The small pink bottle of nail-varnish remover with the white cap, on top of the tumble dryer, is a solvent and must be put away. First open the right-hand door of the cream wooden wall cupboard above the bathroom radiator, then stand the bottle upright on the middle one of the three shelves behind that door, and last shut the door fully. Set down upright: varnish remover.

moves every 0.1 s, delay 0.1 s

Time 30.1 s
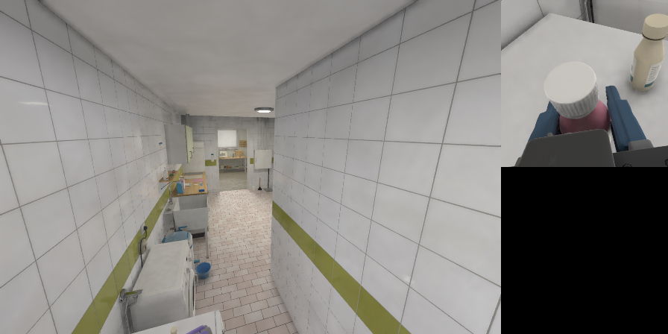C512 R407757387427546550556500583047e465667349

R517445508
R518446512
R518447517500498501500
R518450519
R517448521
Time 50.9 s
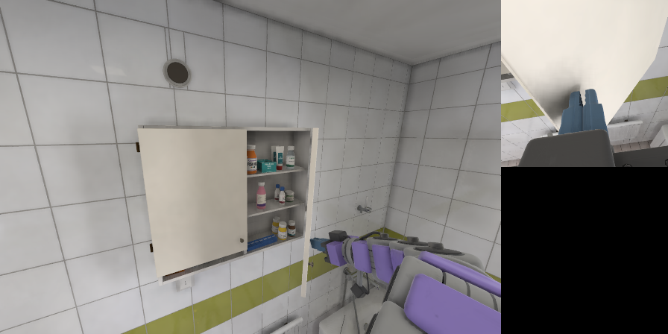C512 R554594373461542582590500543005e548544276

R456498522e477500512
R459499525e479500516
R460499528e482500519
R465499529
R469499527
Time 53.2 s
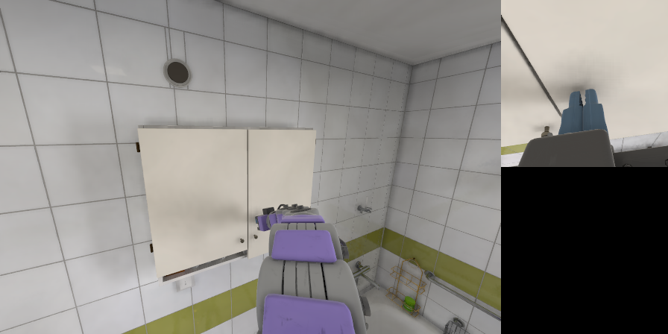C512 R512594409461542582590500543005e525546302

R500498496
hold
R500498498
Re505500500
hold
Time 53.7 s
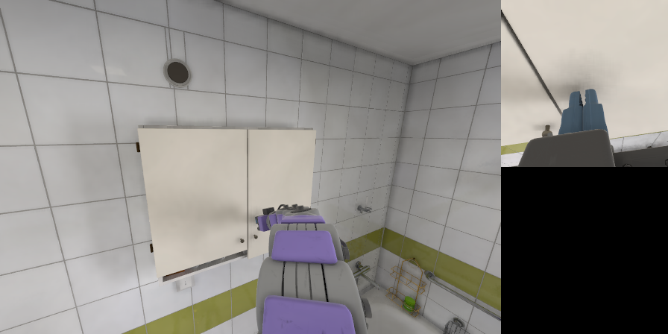C512 R512594408461542582590500543005e525546302

hold
R503499492500500500540
R506499486500500500540
R511498475500500500540
R514498466500500500540
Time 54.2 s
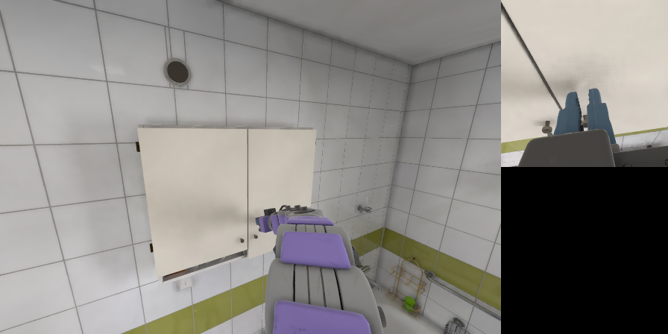C512 R514594406461542582590500543016e528545299

R517498461500500500540
R518498460500500500540
R518499461499500500540
R516499464499499500540
R512499473499499499533e503498480
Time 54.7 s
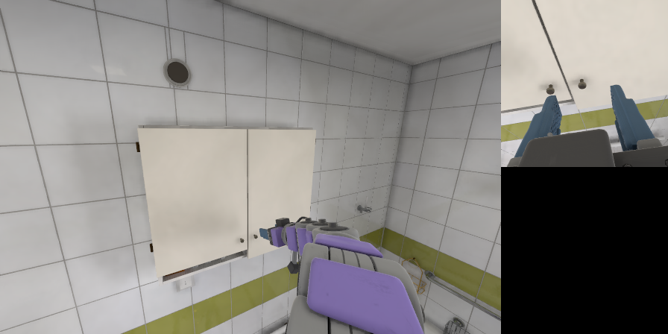C512 R523593387461541582591500542061e531544283

R509499482e502499486
R505500491e500500494
Re499500499
hold
hold
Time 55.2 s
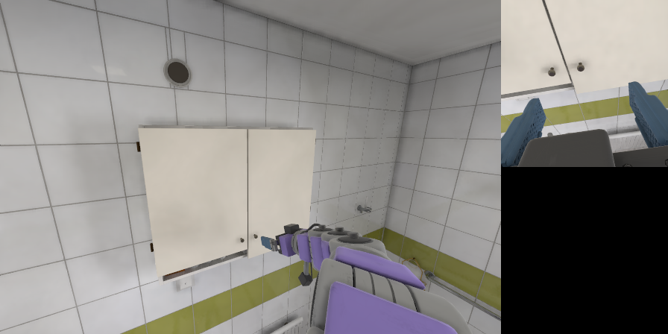C512 R526593379461542582590500543094e532543276

hold
hold
R501499499
R501499500
hold
hold
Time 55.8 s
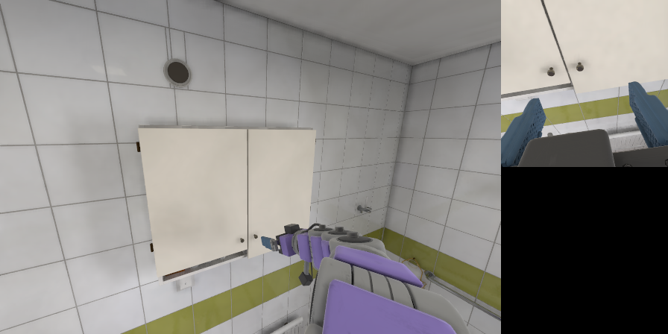C512 R527593379461543582590500543094e532543277

hold
hold
hold
hold
hold
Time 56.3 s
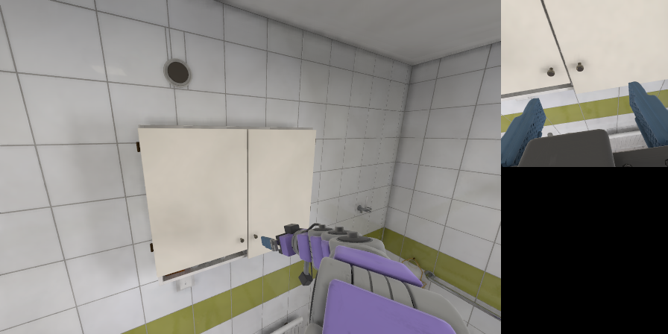C512 R527593379461543582590500543094e532543277

hold
hold
hold
hold
hold
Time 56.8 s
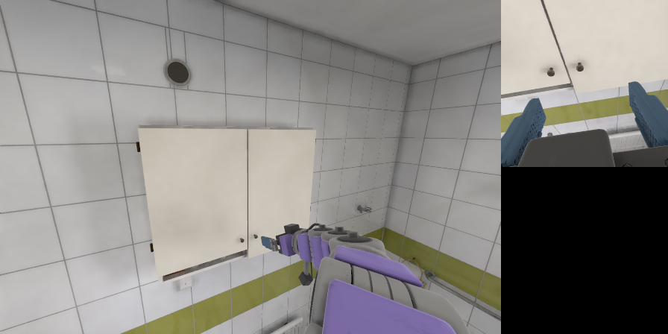C512 R527593379461542582590500543094e532543277

done
